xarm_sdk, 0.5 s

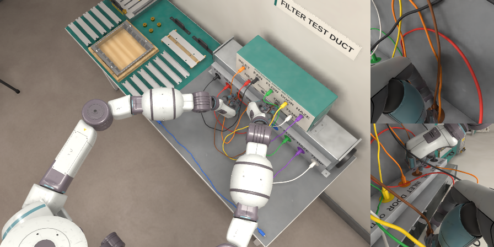R 1112 -52 212, 86 -12 -49, 2 98 -20, 0, tips 18 43 153, 24 70 156, 9 56 79. L 1095 137 52, 88 24 -41, 1 85 52, 0, tips 20 -45 153, 24 -72 155, 9 -56 79. Base. Camera 546 -370 1479, 18 37 -91, 75 -65 -12
right.set_servo_cartesian([1112.3, -52.5, 211.6, -158.4, 58.0, -162.6])
right.set_gripper_position(0)
right.move_thumb(17.6, 43.4, 153.1)
right.move_index(24.5, 69.9, 155.5)
right.move_middle(8.9, 56.1, 78.7)
left.set_servo_cartesian([1095.1, 137.4, 52.0, 128.4, 48.2, 136.1])
left.set_gripper_position(0)
left.move_thumb(20.3, -44.6, 152.6)
left.move_index(24.1, -71.9, 154.6)
left.move_middle(9.0, -55.6, 78.7)
base.move(0.0, 0.0, 0.0)

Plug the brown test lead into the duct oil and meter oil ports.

right.set_servo_cartesian([1124.4, -54.2, 205.6, -158.3, 58.0, -162.6])
right.move_thumb(24.7, 78.5, 139.0)
right.move_index(31.2, 35.5, 139.0)
right.move_middle(8.9, 56.1, 78.8)
left.set_servo_cartesian([1105.7, 139.8, 46.7, 128.3, 48.2, 136.1])
left.move_thumb(25.3, -76.7, 138.6)
left.move_index(30.5, -40.0, 139.8)
left.move_middle(9.0, -55.6, 78.9)
base.move(0.2, 0.0, 0.0)
